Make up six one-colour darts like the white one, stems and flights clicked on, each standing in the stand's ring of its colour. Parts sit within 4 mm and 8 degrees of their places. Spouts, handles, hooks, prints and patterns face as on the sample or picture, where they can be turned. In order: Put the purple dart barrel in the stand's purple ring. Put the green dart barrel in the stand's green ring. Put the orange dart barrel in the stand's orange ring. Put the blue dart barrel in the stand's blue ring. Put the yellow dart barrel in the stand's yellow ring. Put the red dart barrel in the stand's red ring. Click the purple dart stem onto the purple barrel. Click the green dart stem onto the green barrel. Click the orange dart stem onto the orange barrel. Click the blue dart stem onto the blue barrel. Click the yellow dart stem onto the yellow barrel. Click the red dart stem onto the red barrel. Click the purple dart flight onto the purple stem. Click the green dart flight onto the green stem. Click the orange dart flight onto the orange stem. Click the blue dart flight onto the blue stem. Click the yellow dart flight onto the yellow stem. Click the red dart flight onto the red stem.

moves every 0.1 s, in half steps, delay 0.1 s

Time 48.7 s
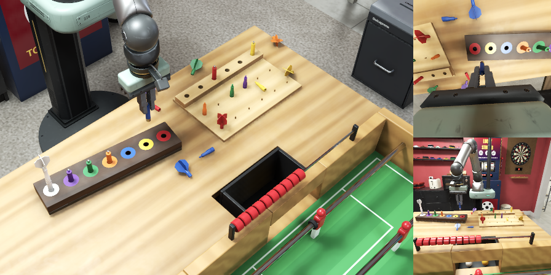C549 R461756487500600500420500440010e430649557

R457522440499506499500
R475528464
R491528483500502500500
R498516493
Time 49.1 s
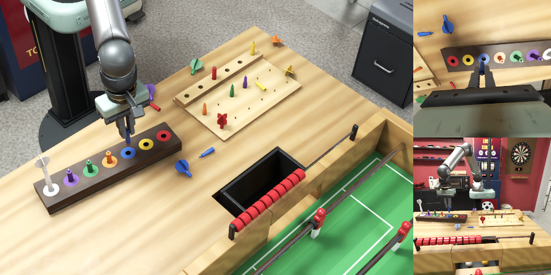C549 R451760473500600500417500444010e427657548

R499506499
hold
hold
hold
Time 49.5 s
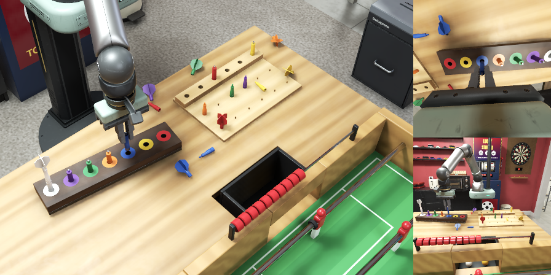C549 R451762472500600500417500445010e427659547

R501504501
R500508500
R500512500
R500512500
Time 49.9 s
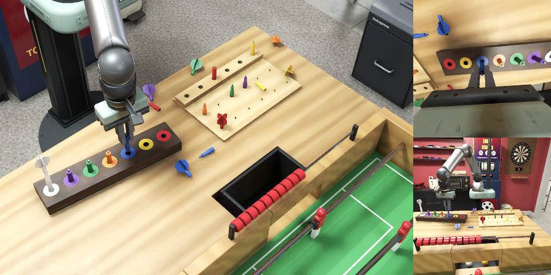C549 R451764472500600500417500445010e427659547

R500512500
R500512500
R500512500
R500510500
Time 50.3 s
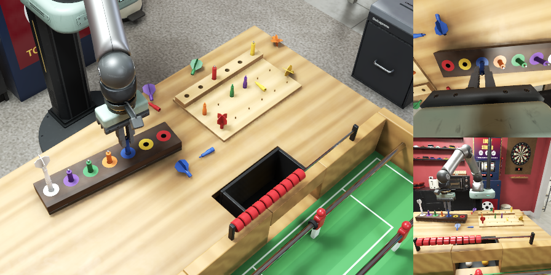C549 R451766473500600500417500445010e427660546

R500510500
R500512500
R500512500
R500510500
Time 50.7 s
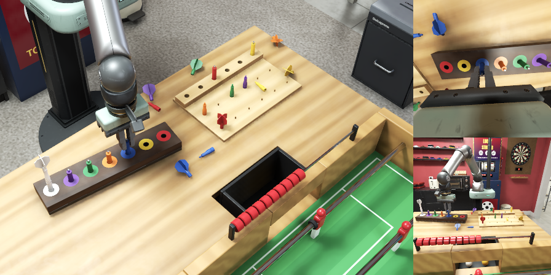C549 R451769473500600500417500445010e428661545

R500510500
R500512500500500500514
R500508500
hold
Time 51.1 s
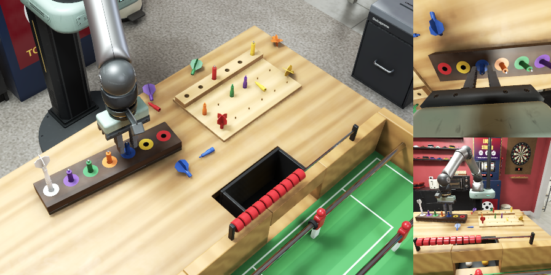C549 R451771473500600500417500445024e428662544

hold
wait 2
R500482500
R501466501
R503454503
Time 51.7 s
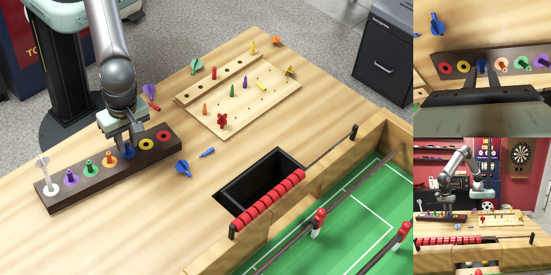C549 R451769473500600500417500445024e428662544

R509452511500500500504
R533458538500498500500
R559468566500496500500
R577478585500496500500
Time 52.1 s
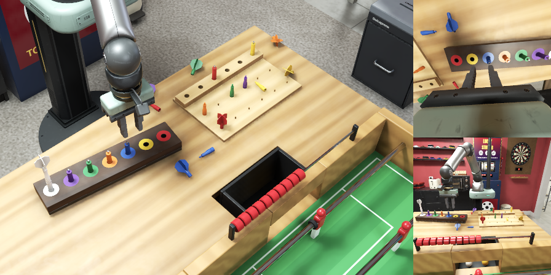C549 R456759478500600500417500444028e428656550

R583482593500496500500
R583486596500496500500
R584490598500496500500
R586492596500496500500
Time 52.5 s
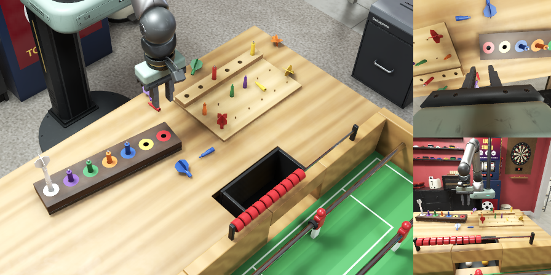C549 R474756499500600500419500441028e434647562

R586494596500496500500
R584496595500496500500
R586498596501494501500
R584500598501494501500
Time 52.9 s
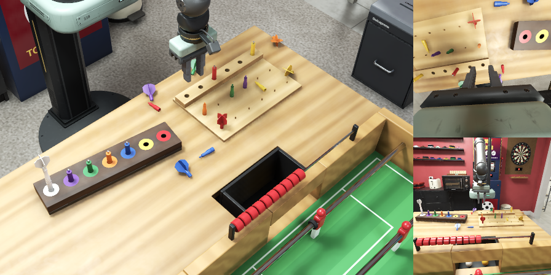C549 R492755520500600499421500439028e441644573

R584502598500496500500
R584504595501496499500
R584506595501494499500
R586510596500494500500
